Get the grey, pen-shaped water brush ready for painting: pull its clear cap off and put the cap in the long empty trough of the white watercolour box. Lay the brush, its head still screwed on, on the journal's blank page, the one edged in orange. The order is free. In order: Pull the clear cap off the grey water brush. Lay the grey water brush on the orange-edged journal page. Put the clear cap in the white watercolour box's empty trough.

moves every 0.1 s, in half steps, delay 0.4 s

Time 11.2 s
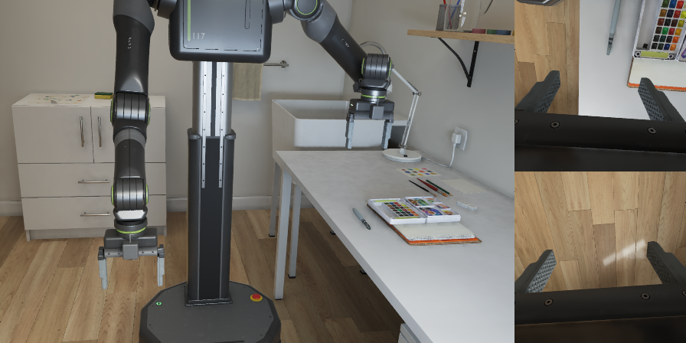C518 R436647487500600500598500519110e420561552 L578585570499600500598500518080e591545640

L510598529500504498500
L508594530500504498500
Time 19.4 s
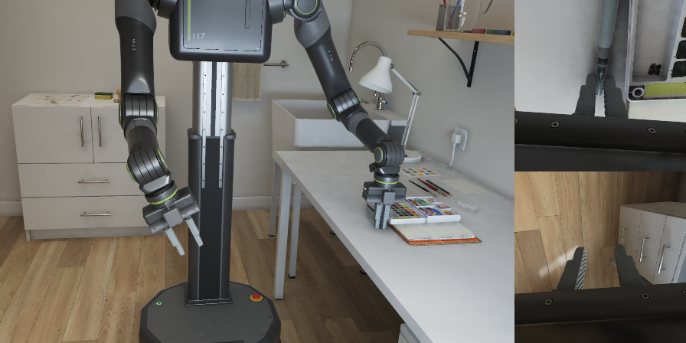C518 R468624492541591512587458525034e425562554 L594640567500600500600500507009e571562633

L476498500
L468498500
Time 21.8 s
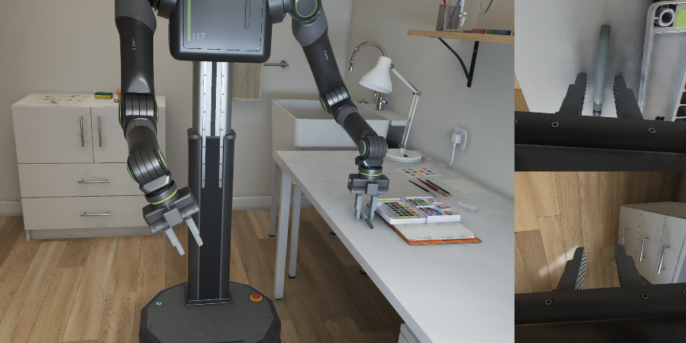C518 R468625492541591512587457525034e425562554 L586640584500600500600500507032e566560650

hold
hold
hold
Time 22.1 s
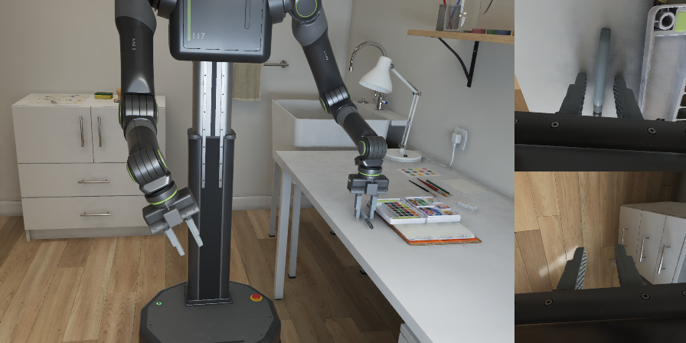C518 R468625492541591512587458525034e425562554 L586640584500600500600500507032e566560650

hold
hold
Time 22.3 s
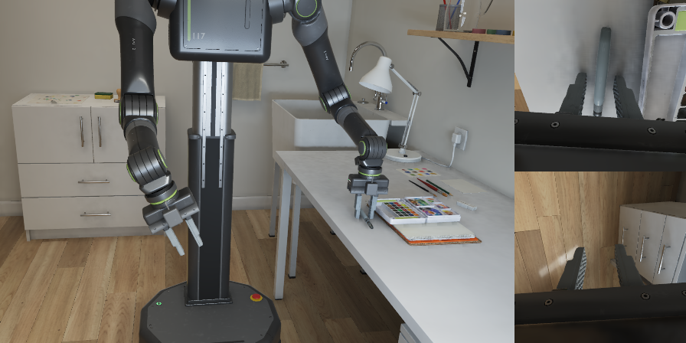C518 R468625492541591512587458525034e425562554 L586640584500600500600500507019e566560650

hold
R512488503502498494500 L498482502500500500490
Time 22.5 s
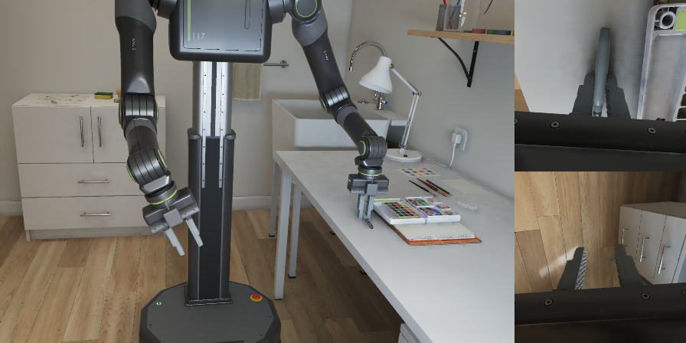C518 R468625492541591512587458525034e425562554 L586640584500600500600500507013e566560650

R530474506503496488500 L496462500
R553456508505494480500 L487438491498500502500
R573442513506492472500 L476420478496496504500
R587432514506490468500 L455426459497492508500
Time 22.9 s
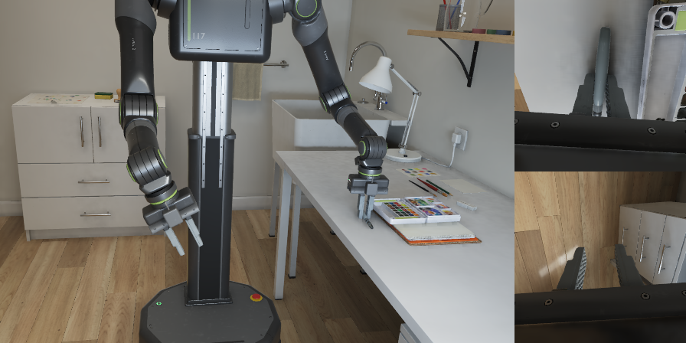C518 R469624492542590513586456525034e425562554 L586638584500600500600500507013e567559650

R591428514508490465500 L434444438495490512500
R591428514508490465500 L423456425493488515500
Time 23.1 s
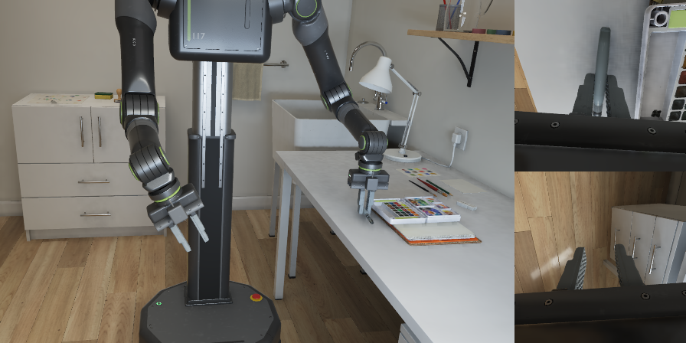C518 R475619493548586516582449526034e426561553 L585632583499600500600501507013e569558652

R589428514508490465500 L421462425493488517500
R589426516507490463500 L421466425493488517500
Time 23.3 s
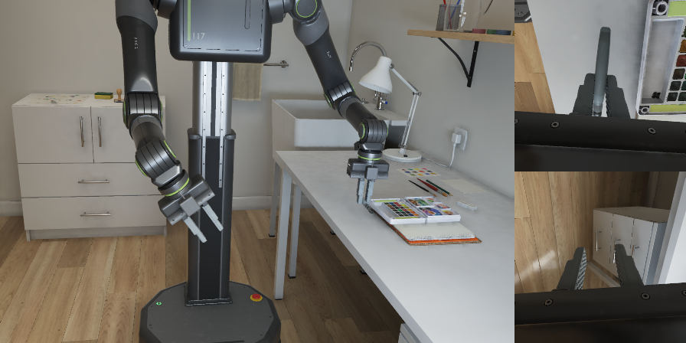C518 R485612494558579520574439528034e429560552 L581624579497600498599504510013e571557651

R589428518508490465500 L421466425493488517500
R590448522506492472500 L421464425493488515500
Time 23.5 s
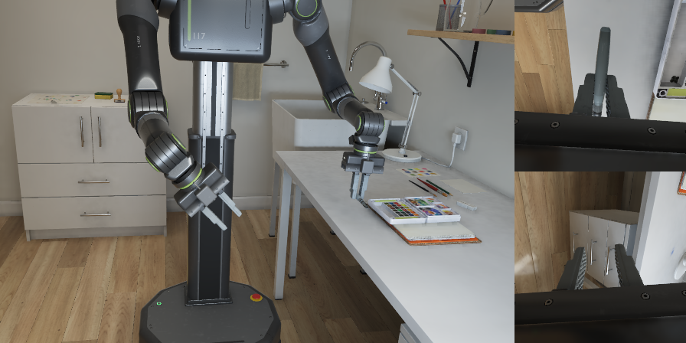C518 R495604496567571524565429528034e433558551 L573619571491600495599509514013e567561646

R584474524504494478500 L423464425493488515500
R562496522 L423464425493488517500
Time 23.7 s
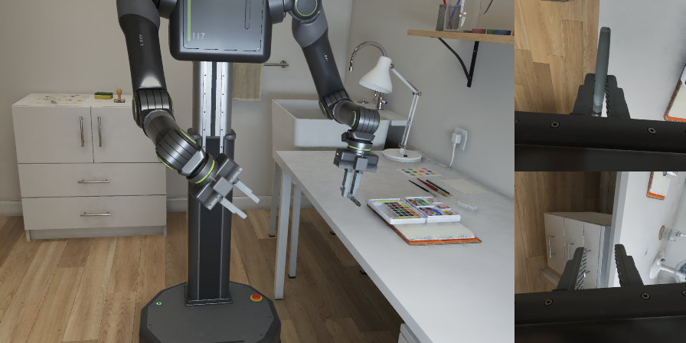C518 R505596497574560529553420528034e437556549 L564615562485599492597516518013e563565639

R537508515 L421464423493488517500
R515508509 L421464423491488515500
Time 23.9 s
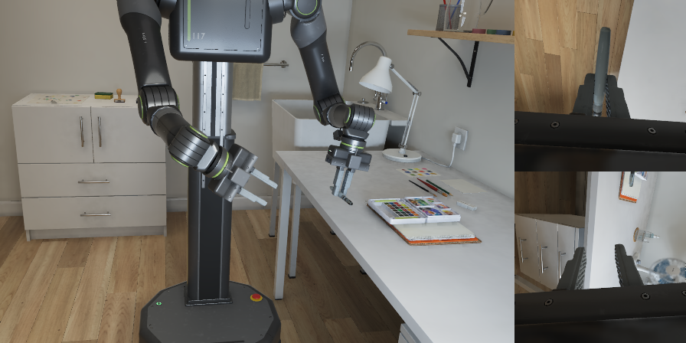C518 R516590499580551533543414528034e441554548 L556611553480597489595522522013e558568632

L421464425491488515500
R496498502500500498500 L425464429493488515500
